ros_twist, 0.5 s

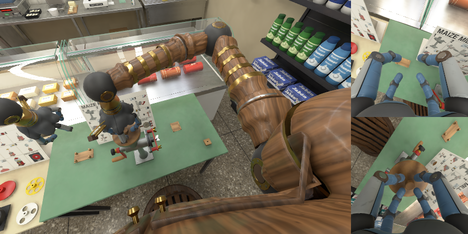R 457 95 363, 10 6 -99, 99 -6 9, 42, tips 0 -31 179, 30 0 179, 0 30 179, -30 0 179. L 608 414 329, 40 13 -91, 83 -46 31, 66, tips 0 43 179, 43 0 179, 0 -43 179, -43 0 179. Base. Camera 104 -21 900, 53 -19 -82, -34 -94 0

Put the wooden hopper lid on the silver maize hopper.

right_twist: {linear: {x: -0.001, y: 0.000, z: 0.047}, angular: {x: 0.00, y: 0.00, z: 0.00}}
right_gripper: {position: 0.042}
right_thumb: {thumb_x: 0.000, thumb_y: 0.000, thumb_z: 0.000}
right_index: {index_x: 0.000, index_y: 0.000, index_z: 0.000}
right_middle: {middle_x: 0.000, middle_y: 0.000, middle_z: 0.000}
right_ring: {ring_x: 0.000, ring_y: 0.000, ring_z: 0.000}
left_twist: {linear: {x: 0.000, y: 0.000, z: 0.000}, angular: {x: 0.00, y: 0.00, z: 0.00}}
left_gripper: {position: 0.066}
left_thumb: {thumb_x: 0.000, thumb_y: 0.000, thumb_z: 0.000}
left_index: {index_x: 0.000, index_y: 0.000, index_z: 0.000}
left_middle: {middle_x: 0.000, middle_y: 0.000, middle_z: 0.000}
left_ring: {ring_x: 0.000, ring_y: 0.000, ring_z: 0.000}
cmd_vel: {linear: {x: 0.000, y: 0.000}, angular: {z: 0.000}}
